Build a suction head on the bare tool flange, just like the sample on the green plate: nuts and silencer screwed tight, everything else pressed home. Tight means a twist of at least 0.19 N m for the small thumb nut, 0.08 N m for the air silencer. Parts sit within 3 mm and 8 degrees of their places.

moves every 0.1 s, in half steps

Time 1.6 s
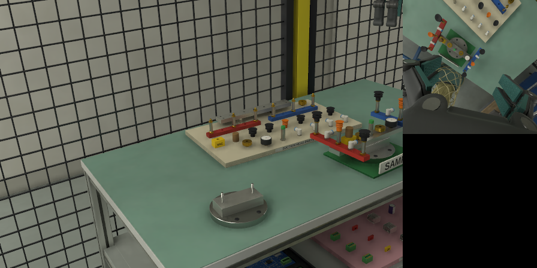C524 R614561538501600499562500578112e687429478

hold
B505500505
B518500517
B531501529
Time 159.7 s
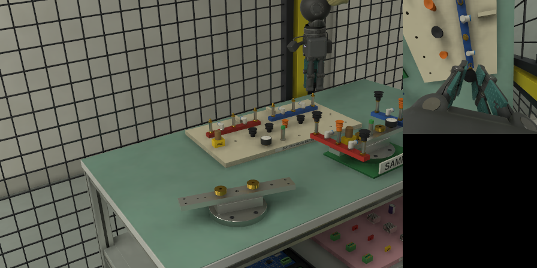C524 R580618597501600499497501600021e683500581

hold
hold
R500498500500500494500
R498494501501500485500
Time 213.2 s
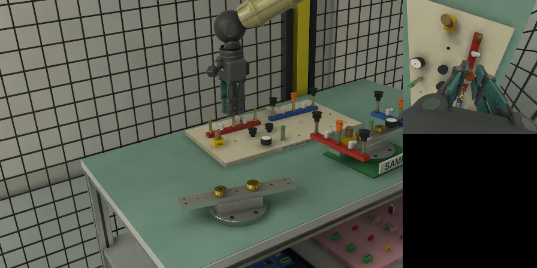C524 R516622566500600500458500591027e626514556

hold
R500496500
R500486500
R504474499500500500508
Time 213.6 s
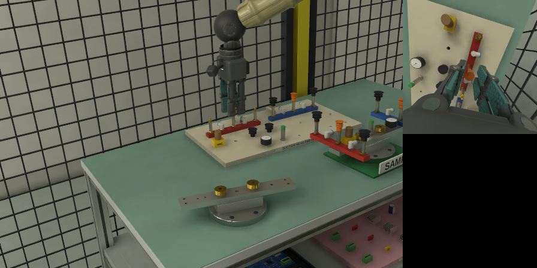C524 R516621566500600500458500591027e626513556

R517464493
R537460490
R563476484e553454525
R584500478e561458530
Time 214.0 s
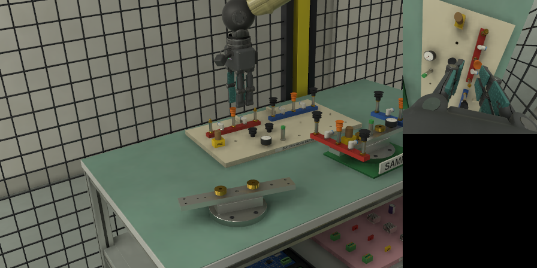C524 R524614564500600500458500591035e633504559

R586522479e556470528
R574530482e545482523
R551530487
R527522492
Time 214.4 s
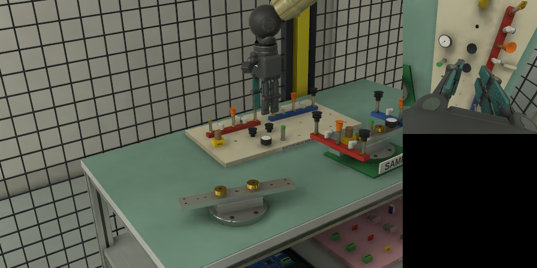C524 R540619560499600500458500591035e643499563

R511512496
hold
hold
hold
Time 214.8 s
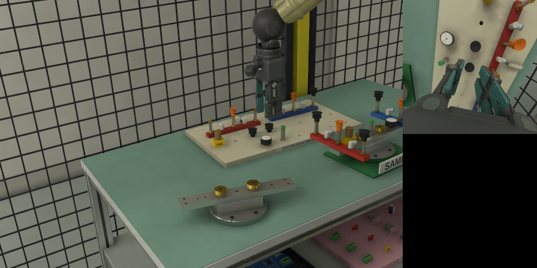C524 R541621560500600500458500591035e644499564

R499512498499500498500
R500526500
R500544500
R502552499
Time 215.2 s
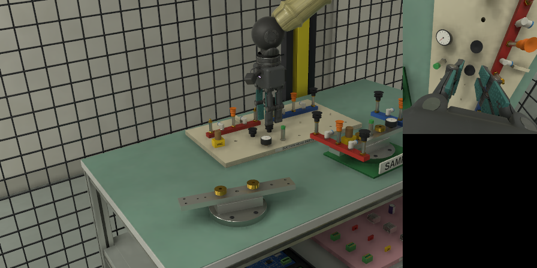C524 R542628560501600499458501591035e642502564

R501544497
R499528498500500500500e493520505
R500514500
hold
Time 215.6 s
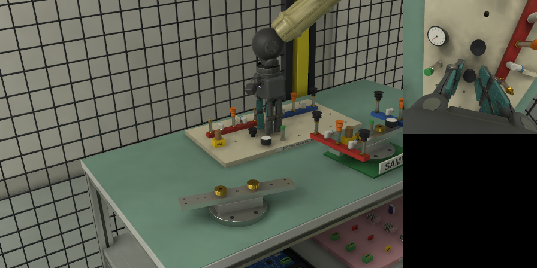C524 R542634560501600499458501591035e640507564

hold
R501498497500500500465
hold
R499500498
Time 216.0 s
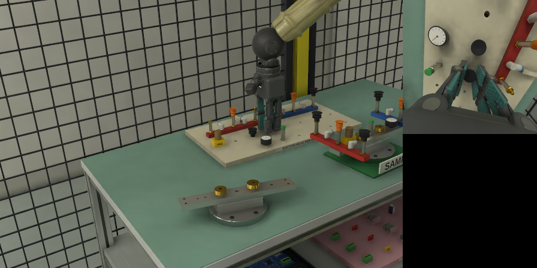C524 R542633560501600499458501591021e640507565

hold
hold
hold
R500490500
R500476500
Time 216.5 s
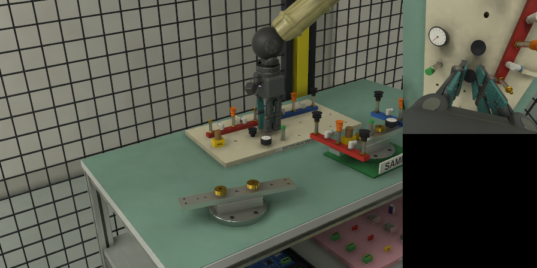C524 R542632560501600499458501591021e640506564

R500456500
R498444505
R485440523
R474446542e506500504
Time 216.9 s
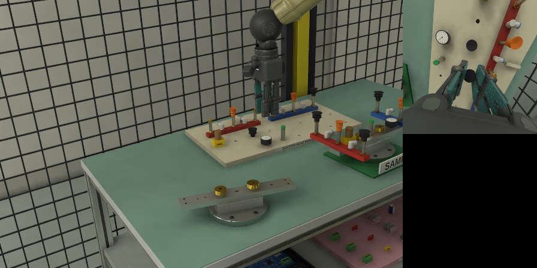C524 R539620563501600499458501591021e642501564

R468464555500500500500e498516505
R467482558e488524502
R475496540
R486506520
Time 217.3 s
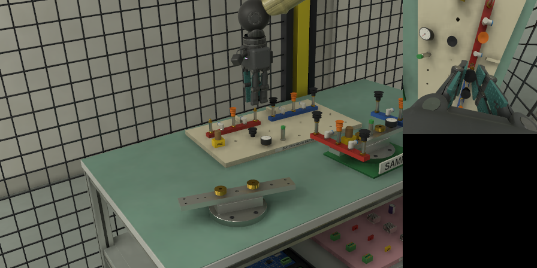C524 R534617573501600498458502591021e641505565

R495508508
hold
hold
hold
R499508498
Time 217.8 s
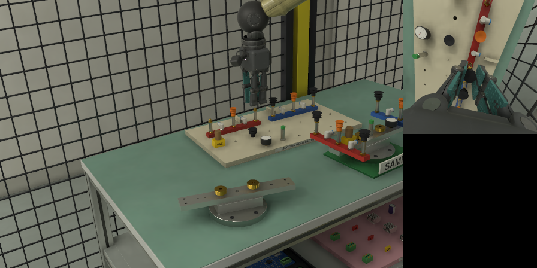C524 R533618574501600499458501591021e640506564

R499514498501500502500
R500518500
R500516500
R500516500
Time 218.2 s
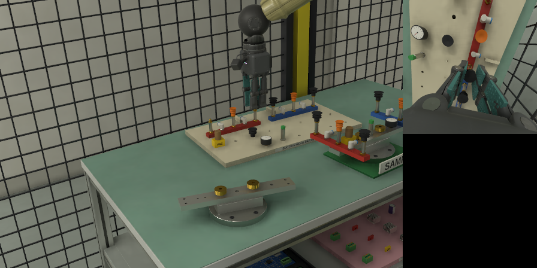C524 R533621574500600499458500591021e640507565

R500520500
hold
hold
hold
R500506500
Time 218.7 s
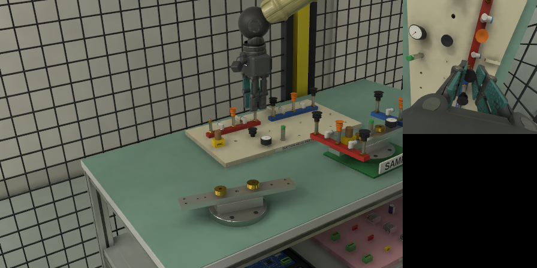C524 R533622574500600500458500591021e639508565

R500502500500500500514
R500500500500500500512
hold
hold
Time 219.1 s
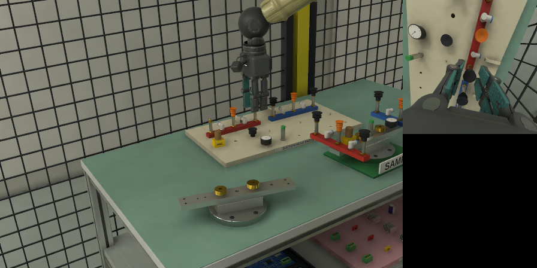C524 R533622574500600499458500591033e639508565

R499496498
R499486498
R500474496
R499460486
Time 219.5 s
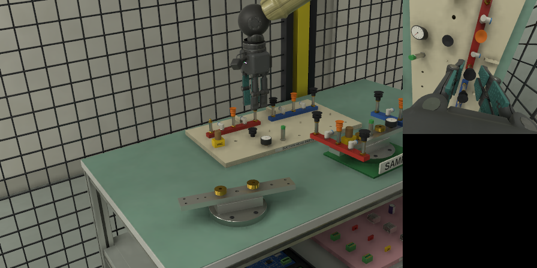C524 R533619574500600499458500591033e640506564

R495454472e503476492
R489466444e492478486
R485490422e481482478
R484518420
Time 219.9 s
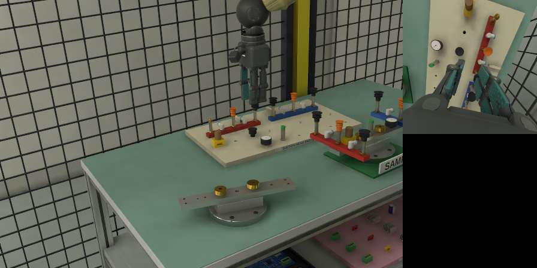C524 R531613563500600500458500591033e639501561

R488540436
R494542462
R499530486
R500514496
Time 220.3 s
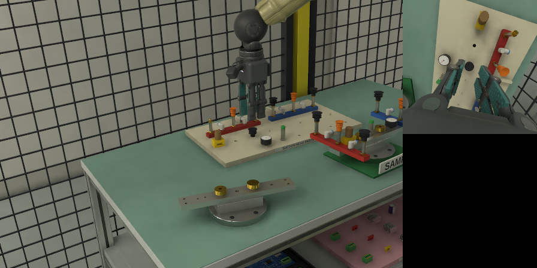C524 R529620554500600500458500591033e634502558

R499504498
hold
hold
R502512499
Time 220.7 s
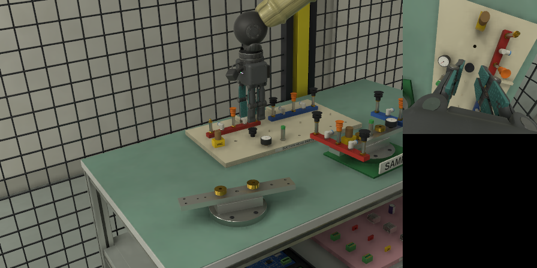C524 R529621554500600500458500591033e633503558

R502526499499500498500
R500542500
R497552499e487534505
R499544498
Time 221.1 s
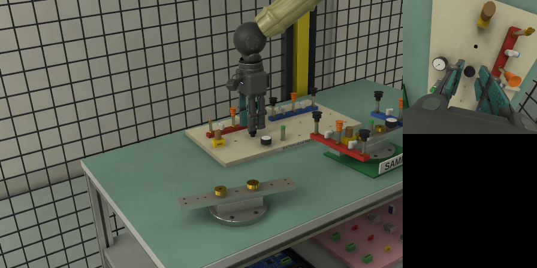C524 R529629553501600499458501591033e631508558

R502530499
R502512499
hold
hold
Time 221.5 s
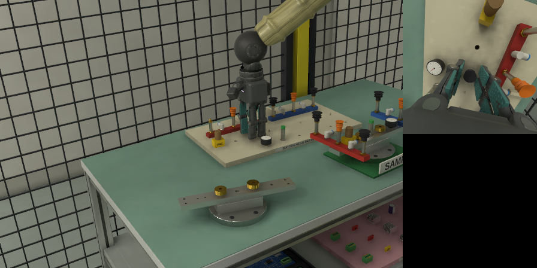C524 R529634553501600499458501591033e630510558

R500500500500500500467
hold
hold
hold
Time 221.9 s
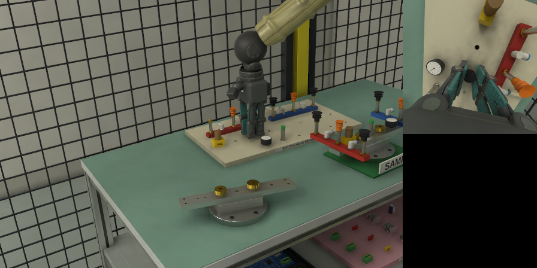C524 R529634553501600499458501591021e630510558

hold
hold
R500486500
R500470500
R499446498
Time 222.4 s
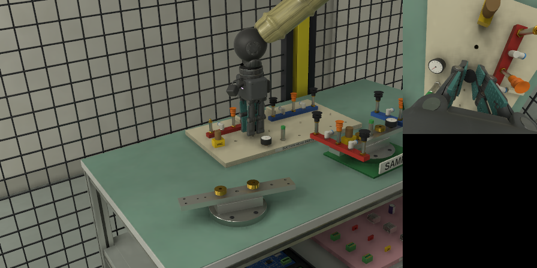C524 R529632554501600499458501591020e631508558

R493426498
R471424503e501478491
R446438506e478502483
R423464511e452526471
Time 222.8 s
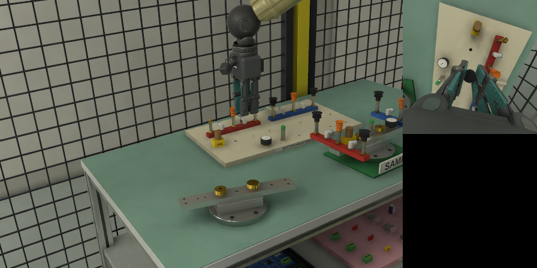C524 R523616554501600499458501591020e630504556

R406484511e435546461
R407504510
R417518508
R443522507
